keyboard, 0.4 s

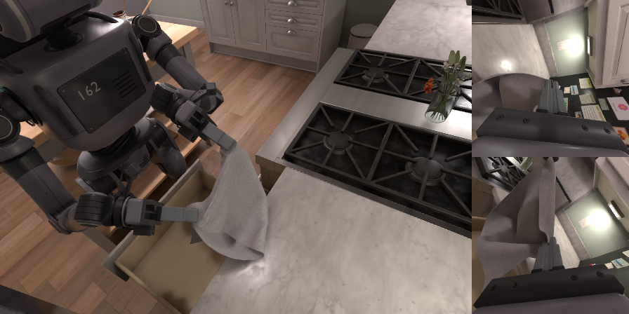R -155 481 274, 98 19 -3, 16 -88 -45, 2. L -67 399 396, 74 20 -65, -14 -89 -44, 2. Camera 1537, -10 74 66, 99 13 0

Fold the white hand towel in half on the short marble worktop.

R> a12 r2 w12 i18 e1 l2 x2 L> a25 r48 s19 i13 e3 l12 x1
